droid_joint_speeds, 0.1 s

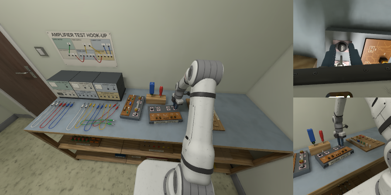R joints 5 40 100 0 41 67, 612 -49 54, 0 0 -100, -95 -31 0, 29. Torso joints 531. Base. Camera 6 157 717, 73 6 -68, 9 -100 0

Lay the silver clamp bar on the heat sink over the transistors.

[0.00, -0.10, 0.00, 0.00, 0.10, 0.00, 0.74, 0.001, 0.000, 0.000, 0.00]
